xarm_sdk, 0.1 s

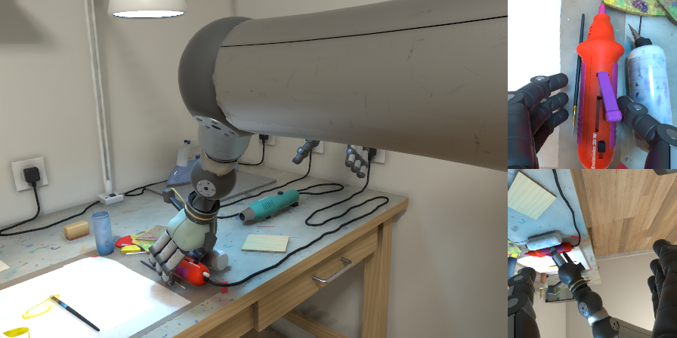R 628 -197 211, 0 64 -77, -100 6 6, 126, tips 0 -75 145, 23 74 147, 0 74 147, -23 74 147. L 787 70 31, 51 3 -86, 0 -100 -3, 54, tips 0 37 145, 23 -35 147, 0 -35 147, -23 -35 147. Camera 164 460 420, 69 -67 -27, -70 -71 -4
right.set_servo_cartesian([628.3, -197.0, 211.0, 175.7, 39.7, -96.3])
right.set_gripper_position(850)
right.move_thumb(0.0, -75.3, 145.1)
right.move_index(23.0, 73.6, 146.7)
right.move_middle(0.0, 73.6, 146.7)
right.move_ring(-23.0, 73.6, 146.7)
left.set_servo_cartesian([787.3, 69.9, 31.3, -178.0, -30.3, -0.8])
left.set_gripper_position(364)
left.move_thumb(0.0, 36.7, 144.9)
left.move_index(23.0, -35.1, 146.5)
left.move_middle(0.0, -35.0, 146.5)
left.move_ring(-23.0, -35.0, 146.5)

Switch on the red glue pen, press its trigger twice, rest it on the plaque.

right.set_servo_cartesian([628.3, -196.9, 211.1, 175.7, 39.7, -96.3])
left.set_servo_cartesian([787.3, 69.9, 31.3, -178.0, -30.4, -0.8])
left.set_gripper_position(317)
left.move_thumb(0.0, 35.7, 144.9)
left.move_index(23.0, -35.2, 146.5)
left.move_middle(0.0, -23.1, 147.5)
left.move_ring(-23.0, -23.1, 147.5)
